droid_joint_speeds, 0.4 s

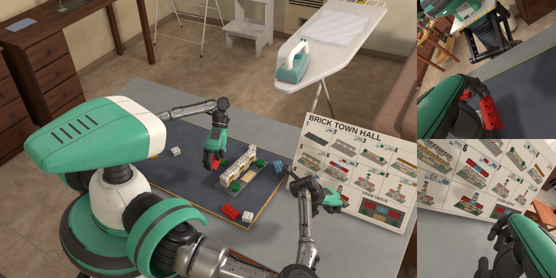R joints 72 65 -70 108 47 -68 60, 558 -289 101, 0 0 -100, 98 -22 0, 19, tips 17 23 106, 17 70 108, 6 43 74, -10 40 66, -21 39 60. L joints 73 32 -62 75 103 -112 -106, 468 145 104, -1 0 -100, 88 47 -1, 58, tips 14 -10 124, 24 -84 125, 7 -84 125, -10 -42 56, -22 -41 51. Torso joints 241. Base. Camera -217 -744 1148, 46 61 -64, 75 -65 -8

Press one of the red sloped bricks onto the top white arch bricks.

[0.00, -0.01, 0.00, 0.00, -0.01, 0.00, 0.00, 0.80, 0.000, 0.000, 0.000, 0.000, 0.000, 0.000, 0.000, 0.000, 0.000, 0.000, 0.000, 0.000, 0.000, 0.000, 0.000, 0.42, -0.51, -0.64, -0.59, 0.13, -0.04, -0.72, 0.55, 0.003, 0.000, 0.002, 0.002, -0.002, 0.000, 0.000, 0.000, 0.000, 0.000, 0.000, 0.000, 0.000, 0.000, 0.000, 0.002, 0.000, 0.000, 0.000]
